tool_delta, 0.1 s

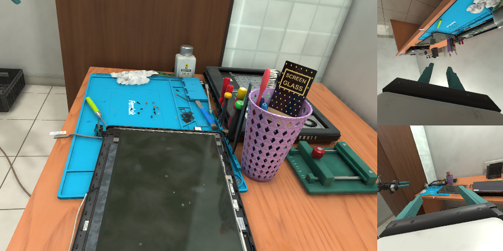R -540 86 95, 83 7 55, 55 -1 -84, 110. L -324 132 657, 75 19 -63, 65 -40 65, 40. Camera 343, 6 54 84, 99 -12 0

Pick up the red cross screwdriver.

R500500500500500500500 L500518549500510532481
